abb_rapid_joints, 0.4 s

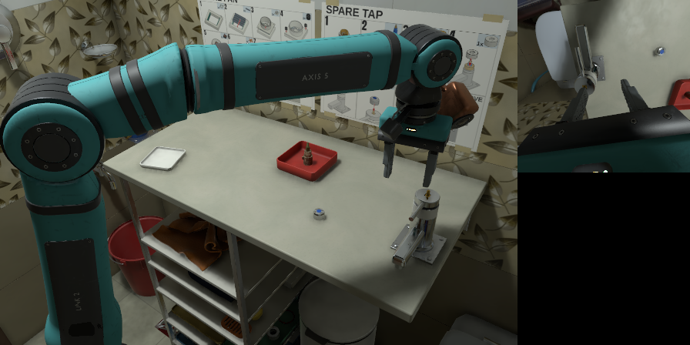R joints 55 5 89 0 86 -44, 433 -530 160, 0 0 -100, 19 98 0, 60. Camera -261 -525 629, 76 32 -56, 34 -94 -7
MoveAbsJ [54.9,4.8,89.1,-0.2,86.0,-44.1], vmax, fine, tool0;
g_MoveTo 60.4;

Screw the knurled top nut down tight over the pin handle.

MoveAbsJ [47.8,-2.1,99.2,0.2,82.7,-55.1], vmax, fine, tool0;
g_MoveTo 40.4;
